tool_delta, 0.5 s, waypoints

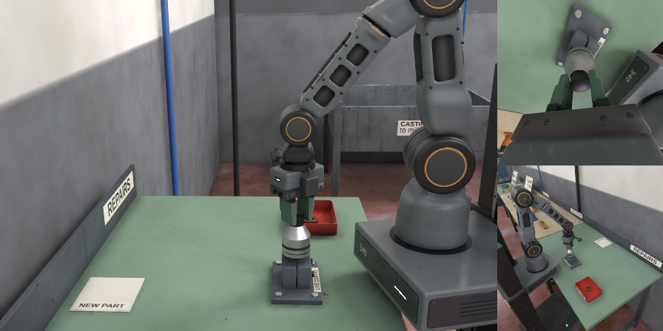R 91 443 1029, 0 100 0, 84 0 55, 30. Base. Camera 603, 0 31 95, 100 1 0

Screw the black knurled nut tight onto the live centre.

R500500503500500636470 B500500500
